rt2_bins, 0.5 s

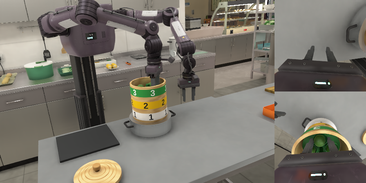R 500 97 226, 0 0 -100, 49 -87 0, 48. L 517 324 104, 0 0 -100, -53 -85 0, 40. Base. Camera 1291 -611 584, -76 57 -33, 62 78 -8

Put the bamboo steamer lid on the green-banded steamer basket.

0 129 122 173 128 128 128 145 128 128 128 128 128 128 161 128 128 128
